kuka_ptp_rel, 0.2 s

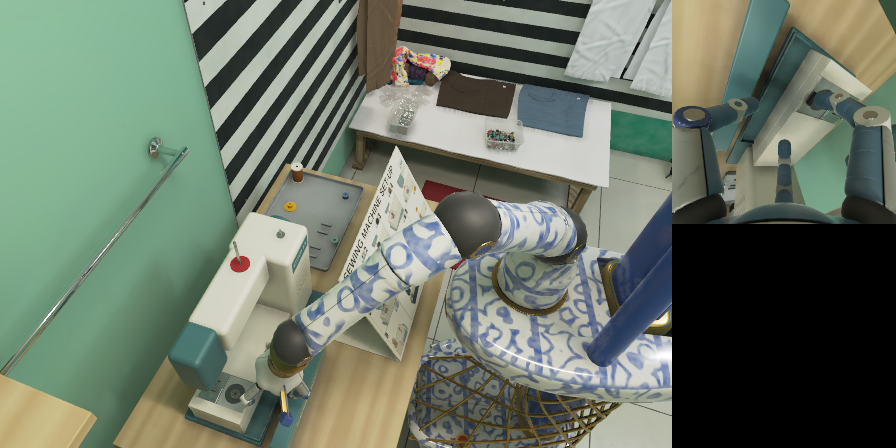R joints -40 47 -11 85 -7 36 50, 580 275 117, 28 -6 -96, 94 -20 29, 71, tips 0 -39 142, 40 23 145, -38 23 145. Torso joints 583. Base. Camera 391 650 1102, 9 -63 -77, -99 -13 -1

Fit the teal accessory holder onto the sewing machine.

PTP_REL {A1 1.66, A2 -3.86, A3 1.86, A4 5.94, A5 1.07, A6 -0.25, A7 -2.30}
GRIP(64.3)
SET_index({index_x -1.3, index_y -1.0, index_z -0.8})
SET_middle({middle_x 0.9, middle_y -1.2, middle_z -0.6})
